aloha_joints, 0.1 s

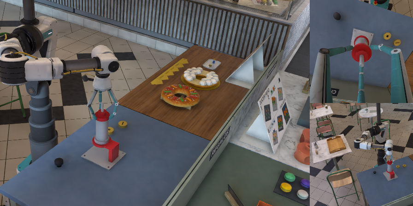R joints 112 51 -108 106 -78 85 167, 473 -184 231, 0 0 -100, 42 91 0, 63, tips 0 -36 199, 33 19 199, -34 19 199. Torso joints 372. Base. Camera 1108 -1410 1170, -26 81 -53, 93 36 9
[1.963, 0.888, -1.881, 1.848, -1.364, 1.489, 2.916, 0.36, 0.000, -0.036, 0.199, 0.033, 0.019, 0.199, -0.034, 0.019, 0.199, 0.372, 0.000, 0.000, 0.000]

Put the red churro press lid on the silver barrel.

[1.955, 0.886, -1.872, 1.843, -1.365, 1.492, 2.616, 0.37, 0.000, -0.037, 0.199, 0.034, 0.021, 0.199, -0.035, 0.021, 0.199, 0.372, 0.000, 0.000, 0.000]
